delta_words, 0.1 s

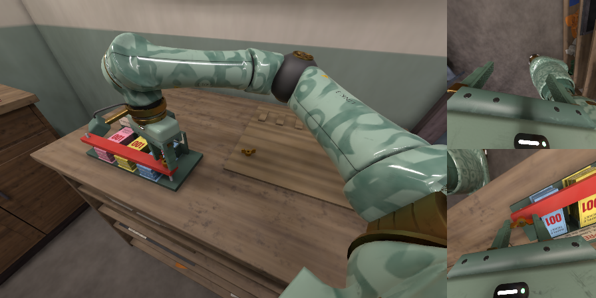R -142 290 289, 0 100 1, -79 -1 61, 45. L -436 328 -175, 0 100 0, 80 0 60, 110. Base. Head -37 41. Camera 386, 0 66 75, 100 0 0

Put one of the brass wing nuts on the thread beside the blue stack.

R right 2 down 3 near 1 cw 1 close 10 L right 1 up 1 B500500500
